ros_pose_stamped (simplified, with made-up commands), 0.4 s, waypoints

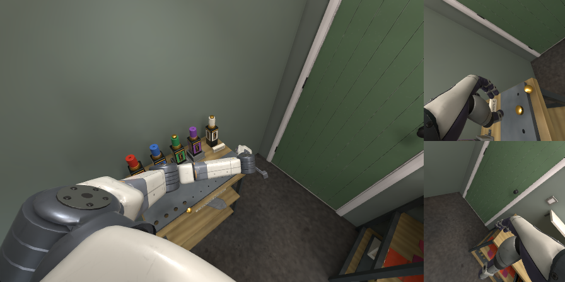R 427 -456 392, 0 0 -100, 100 0 0, 96, tips 15 -12 123, 21 106 124, 4 106 125, -13 107 122, -28 104 102. L 652 195 114, 17 42 -89, -98 -2 -20, 34, tips 15 -22 124, 24 -72 125, 6 -71 125, -9 -40 66, -21 -40 59. Base. Head 32 44. Camera 120 44 764, 61 38 -69, 53 -85 0
right_pose: {position: {x: 0.4272, y: -0.4557, z: 0.3917}, orientation: {x: 0.707, y: 0.707, z: -0.001, w: 0.000}}
right_gripper: {position: 0.0960}
right_thumb: {thumb_x: 0.0149, thumb_y: -0.0120, thumb_z: 0.1231}
right_index: {index_x: 0.0211, index_y: 0.1056, index_z: 0.1242}
right_middle: {middle_x: 0.0039, middle_y: 0.1063, middle_z: 0.1253}
right_ring: {ring_x: -0.0125, ring_y: 0.1067, ring_z: 0.1216}
right_little: {little_x: -0.0281, little_y: 0.1044, little_z: 0.1022}
left_pose: {position: {x: 0.6515, y: 0.1946, z: 0.1142}, orientation: {x: -0.707, y: 0.666, z: 0.085, w: 0.221}}
left_gripper: {position: 0.0344}
left_thumb: {thumb_x: 0.0149, thumb_y: -0.0223, thumb_z: 0.1241}
left_index: {index_x: 0.0240, index_y: -0.0720, index_z: 0.1252}
left_middle: {middle_x: 0.0061, middle_y: -0.0713, middle_z: 0.1252}
left_ring: {ring_x: -0.0095, ring_y: -0.0404, ring_z: 0.0657}
left_little: {little_x: -0.0209, little_y: -0.0395, little_z: 0.0595}
base: {forward: 0.0000, left: 0.0000, turn_left: 0.000}
head: {pan: 0.559, tilt: 0.768}

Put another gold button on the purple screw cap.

right_pose: {position: {x: 0.4272, y: -0.4558, z: 0.3917}, orientation: {x: 0.707, y: 0.707, z: 0.000, w: 0.000}}
left_pose: {position: {x: 0.6850, y: 0.1407, z: 0.0530}, orientation: {x: -0.705, y: 0.648, z: 0.104, w: 0.268}}
left_gripper: {position: 0.0345}
left_thumb: {thumb_x: 0.0149, thumb_y: -0.0217, thumb_z: 0.1248}
left_middle: {middle_x: 0.0068, middle_y: -0.0711, middle_z: 0.1256}
left_ring: {ring_x: -0.0095, ring_y: -0.0403, ring_z: 0.0651}
left_little: {little_x: -0.0216, little_y: -0.0396, little_z: 0.0589}
base: {forward: 0.0000, left: 0.0001, turn_left: 0.000}
